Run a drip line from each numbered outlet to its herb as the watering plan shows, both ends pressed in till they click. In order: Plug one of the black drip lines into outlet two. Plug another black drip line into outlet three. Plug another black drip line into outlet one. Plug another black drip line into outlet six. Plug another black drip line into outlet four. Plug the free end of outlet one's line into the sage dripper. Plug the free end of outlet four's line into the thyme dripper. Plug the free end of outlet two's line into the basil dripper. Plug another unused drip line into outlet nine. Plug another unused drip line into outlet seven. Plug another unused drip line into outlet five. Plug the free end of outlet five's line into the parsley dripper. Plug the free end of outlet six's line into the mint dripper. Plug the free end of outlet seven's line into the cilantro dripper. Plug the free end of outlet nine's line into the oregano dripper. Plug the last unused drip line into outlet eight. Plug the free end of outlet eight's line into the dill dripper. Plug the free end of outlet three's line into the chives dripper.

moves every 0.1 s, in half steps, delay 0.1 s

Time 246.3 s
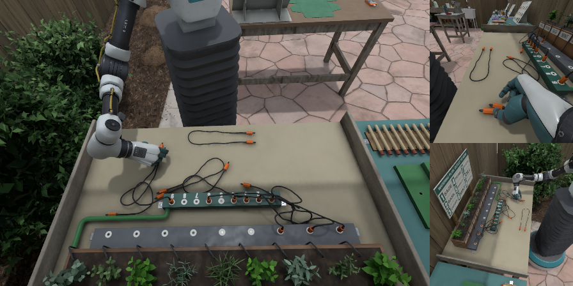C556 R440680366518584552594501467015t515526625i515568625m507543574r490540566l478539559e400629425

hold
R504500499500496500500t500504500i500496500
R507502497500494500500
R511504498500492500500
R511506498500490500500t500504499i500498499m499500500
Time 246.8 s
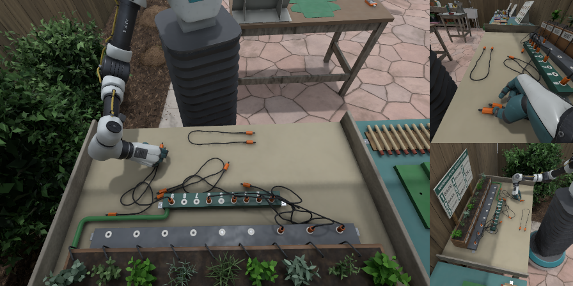C556 R440680366516584552595501469010t515529625i515565625m507543574r490540566l478539559e402630424

R511510498500492500500t501508498i501494498m500500497r500501498l501500498
R506512499t500502499i500499500m500501500r500501500l501500500
R504516501500498500500t500504499i500496500m500500499r500500499l501500499
R500518502t500504499i500496499m500500497r500500497l500500497
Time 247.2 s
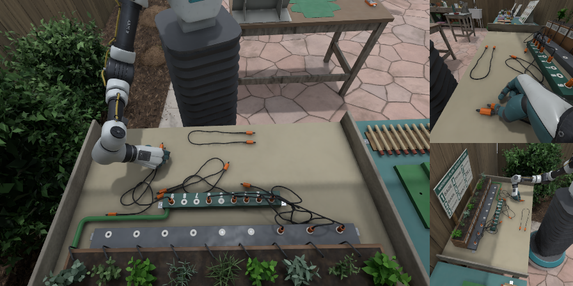C556 R442683365514584553596501473004t516534623i516562624m507543573r490541565l479539558e406630422

R502516502t500504499r500500497l500500497
R503514503t498501500i500499500m500500497r500500497
R503512503t497501500m500500497r500500497l501501498
R503512505m500500497
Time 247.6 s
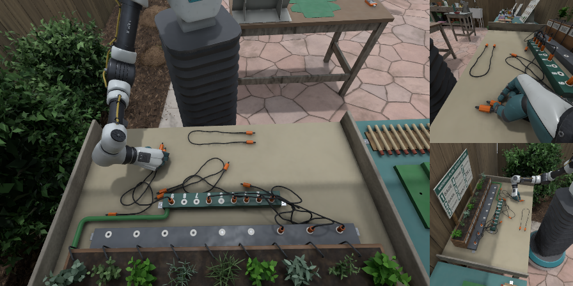C556 R441685365514584553597501474000t520536622i516558624m507543570r490540562l479539556e408630421

Rm500500497r500501498l500501498
Rm500501498r500501498
hold
Rr500501499
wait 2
R505496507
R507480508
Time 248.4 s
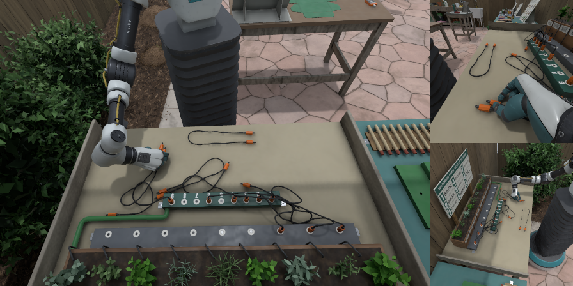C556 R441685365513584553597501474000t521537622i516558624m507544566r490542558l479541553e408630420

R510462500494498499500m500500501r500500501l500500501
R515448489486496499500t498502500i500498499
R523446476474492499500t499503500i500496499
R532450466464488498500t499499502i500500502m499499508r500498507l501498506
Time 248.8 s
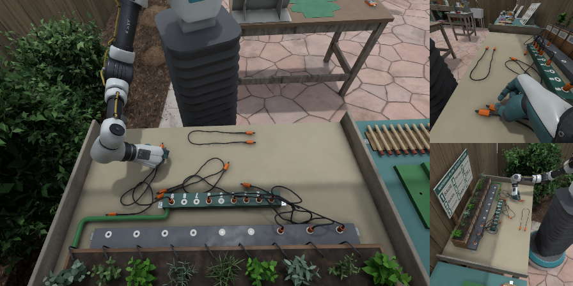C556 R442679364513586550597499475000t516537623i516558624m507544567r490542559l478541554e405630422

R540454455454486496500t499499502
R545454452450486495500t500500501i500500501
R547458451447486497500t500504500i501495500l500500501
R545458450447486499500t500505500
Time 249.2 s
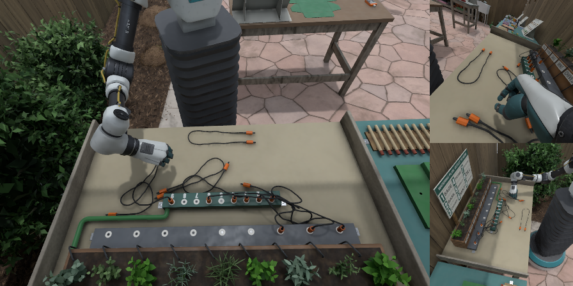C556 R450670355512596524599491485000t515537624i516558626m506543574r490540566l479539560e406630422

R545460450447486499500i500495500
R545460452446486497500t500501500
R545462452446488497500t500507498i501492497m500500499r500501499l500501499
R544464454447488499500t501513496i502486495m501500497r500500497l500500497
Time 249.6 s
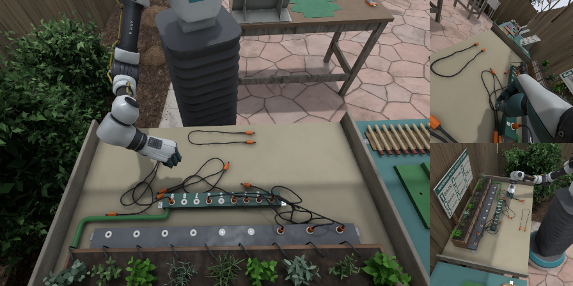C556 R459663343513599489599487499000t515541625i516554626m506543575r490540566l479539560e411632422

R544466454447490501500i502487495l501500497
R543470452445490501500t501504499i501495499m500500497r500500497l501501497
R541478451445490501500t501503498m500500497r500500497l501501497
R539486449446492503500i501496498m500500497
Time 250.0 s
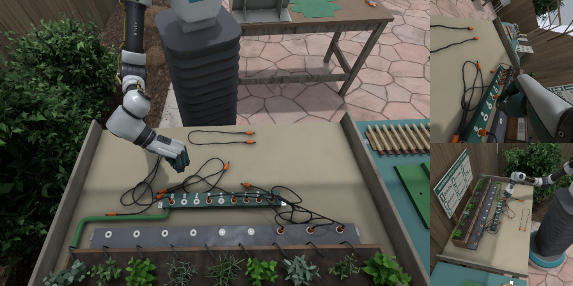C556 R467656332516588455599488512000t515542625i516552626m507543571r490540563l479539556e418635422

R539498449446494505500m500500497r499501498l500500499
R537512451448496505500
R530536465460498504500t500505499i501500500m500500501r500501501l500500501
R519556479475498503500m500500502r500500502l500500502
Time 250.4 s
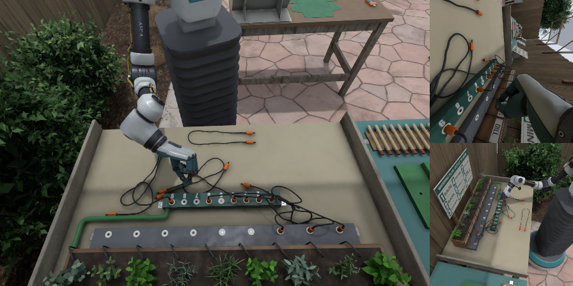C556 R475655320517566427598496520000t515539624i517549625m506544568r490541560l479540554e427638424

R510562492t500505499i500501500m500500503r500500502
R502556498496500501500t500504499i499501500m500500503r500500502l500500502
R502540502i499502500r500500502l500499502
R501528504t500503499m500500502r500500502
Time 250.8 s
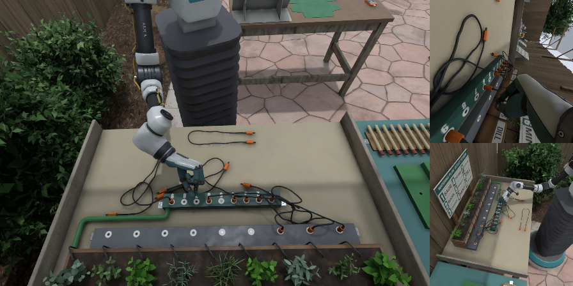C556 R478666317517558420598500521000t515539625i517550625m506543571r490541563l479540556e431639426

R501512504r500500502l500500502
Rm500500501
Rt500504499m500500501
Ri500501500
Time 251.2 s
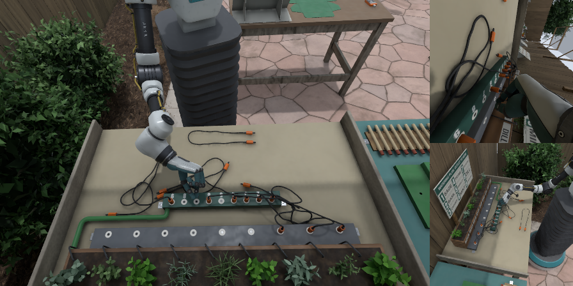C556 R477671317517558420598500520000t514539625i517550625m506543573r490541565l478540559e432639427

hold
Ri500502500
Rt500503499
R503496503
hold
Rt500504499
hold
hold
hold
Rt500503499
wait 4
Rt500504499
hold
hold
Rt500503499
hold
hold
hold
Rt500504499i500501500l501500499
Rm500500499
hold
Rt500503499i500502500
hold
hold
hold
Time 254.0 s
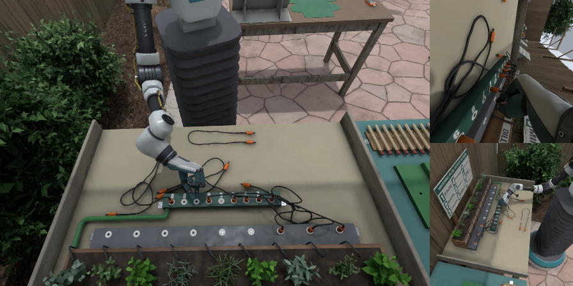C556 R478671317517558420598500520000t514539625i518550625m506543573r490541565l479540558e432640427

Rt500504499
hold
Rr500500499
hold
Rt500503499
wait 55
R502478502
R499460504t500499499i499506501
R493444513509500498500t500490500i498517503m500500501r500500501l500500501
R484440525521498498500t500485500i498519501m500500502r500500502
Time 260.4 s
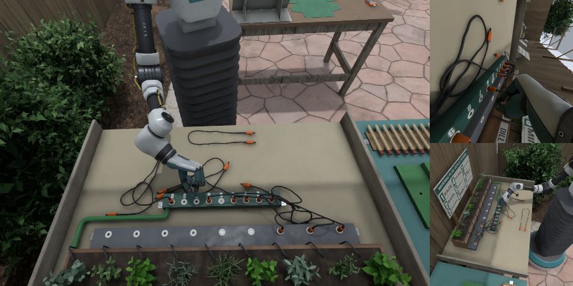C556 R478667317517558420598500520000t514538624i517550625m506543573r490541564l479540558e431639427

R471446541537498498500i498520501
R460462553549500500500i499511499
R452482561557502502500t501498500i500503499
R449496565561504503500i500499499
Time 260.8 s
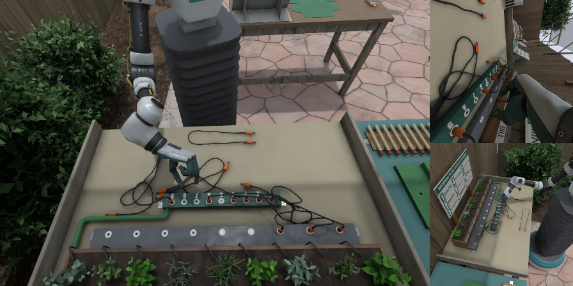C556 R472658325518574435598494520018t514524624i515571627m506543574r490541566l479540559e424637424

R449508567563506503500t501501500
R449516567562506505500t500501500
R451520567562508507500
R449524569564508507500t500501500
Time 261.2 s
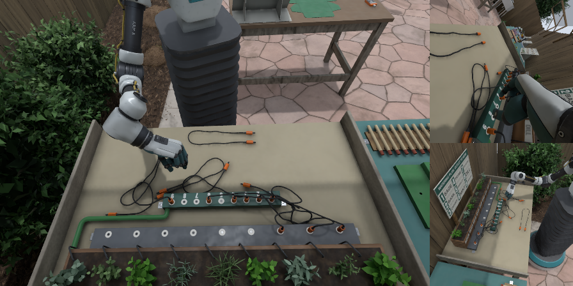C556 R462660338514594469599490513017t515524624i515570626m506543574r490541566l479540559e414633422

R449526569564510507500
R449526569562510507500
R451526569560510507500
R451528569560510509500
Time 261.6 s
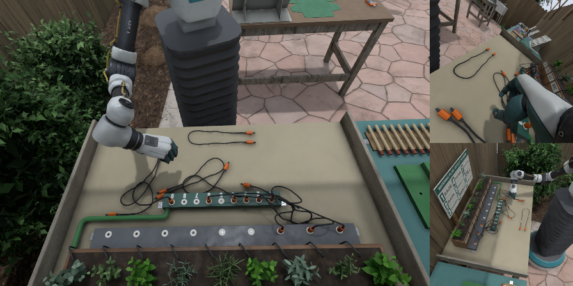C556 R451666353508599511600492503016t515525624i515570626m506543574r490541566l479540559e407630421

R454528564556510508500
R459530559552510507500
R470534547538508506500
R478536534525506505500
